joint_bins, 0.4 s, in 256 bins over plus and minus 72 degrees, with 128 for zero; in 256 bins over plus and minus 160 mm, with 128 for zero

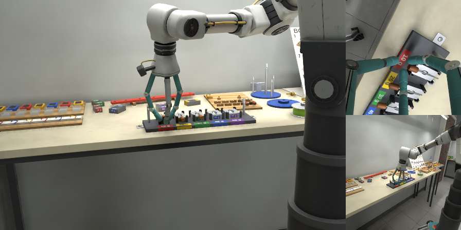R joints 56 35 -83 117 48 -97 120, 499 -104 38, 16 -14 -98, 74 -64 21, 17, tips 0 -15 200, 13 8 199, -13 8 199. Torso joints 419. Base. Camera -183 697 342, 61 -75 -27, -78 -63 -3

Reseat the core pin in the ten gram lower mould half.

128 129 128 127 128 129 127 25 128 128 128 128 128 128 128 128 128 128 128 128 128
